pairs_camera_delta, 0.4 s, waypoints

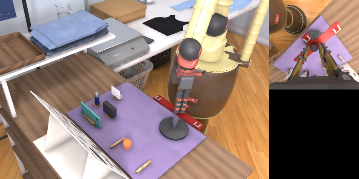R 189 68 1151, -5 78 63, 5 63 -78, 38. Camera 1741, 5 -78 -62

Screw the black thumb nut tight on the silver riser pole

position x=+0 y=+0 z=+1 rotation rx=+3.1 ry=-43.5 rz=-35.3
